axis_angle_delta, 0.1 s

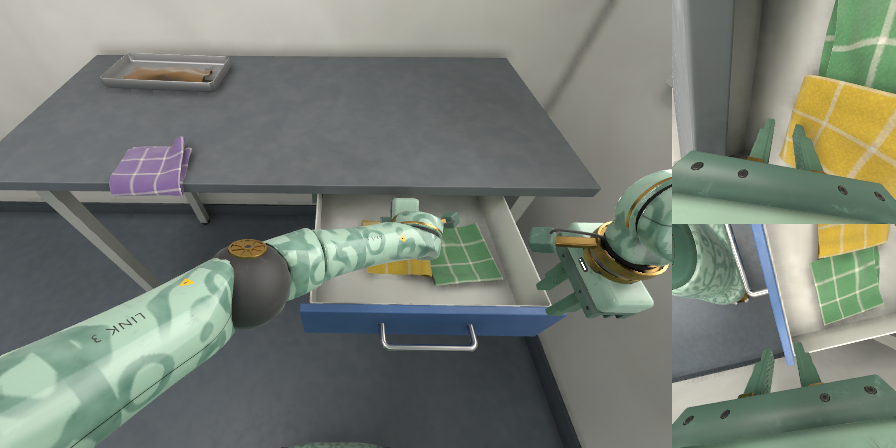R 353 -328 894, 6 0 -100, 100 -2 6, 29. L 601 -138 773, 73 -2 -69, -69 1 -73, 26. Base. Head 0 52. Camera 158 -1 1324, 62 0 -79, 0 -100 0

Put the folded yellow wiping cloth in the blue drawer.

right position: 0.0 0.0 0.0; rotation: -0.34 -0.82 0.45 0.1
left position: 0.1 0.0 0.8; rotation: -0.10 -0.99 0.00 1.5
base: 0.0 0.0 0.0
head: 0.1 0.0
